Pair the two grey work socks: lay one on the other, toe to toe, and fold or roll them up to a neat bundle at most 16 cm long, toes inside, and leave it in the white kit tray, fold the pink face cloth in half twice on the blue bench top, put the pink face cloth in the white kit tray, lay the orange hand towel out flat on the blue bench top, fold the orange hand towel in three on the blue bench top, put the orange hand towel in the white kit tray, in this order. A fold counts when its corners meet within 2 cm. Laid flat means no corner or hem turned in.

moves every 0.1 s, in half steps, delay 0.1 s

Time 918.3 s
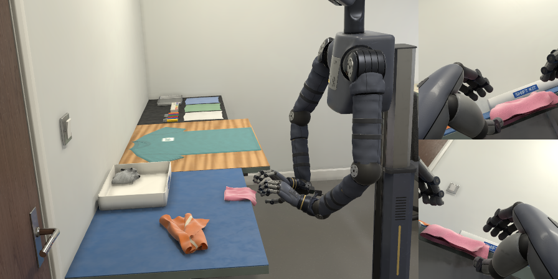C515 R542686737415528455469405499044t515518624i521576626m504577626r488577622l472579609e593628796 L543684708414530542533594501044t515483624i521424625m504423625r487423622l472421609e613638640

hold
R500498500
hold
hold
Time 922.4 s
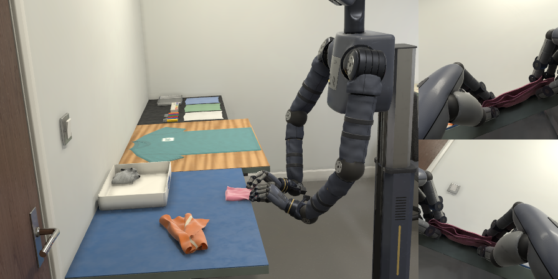C515 R534685734415527455469405499001t515536625i521552626m504552627r487549623l473549610e589627793 L534685712413528542531595501001t514464626i522449626m504447626r487450623l472451610e608637645

hold
Le514504508
L499502502e525506512
Le525506512
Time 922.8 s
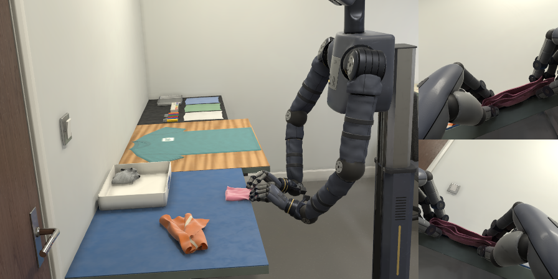C515 R534685734415528455470405499001t515536625i521552626m504552627r487549623l473549610e589627793 L534685712413527542530595501001t515463626i522448626m504447627r487451623l472451610e611638646

R497498501499500497500 L498496499499500497500e525504501
R496480500501500491500 L496480500501500491500e531502474
R494460499500500484500 L491460499502500485500e534498453
R488444500501500482500 L488446500501500482500e541494454
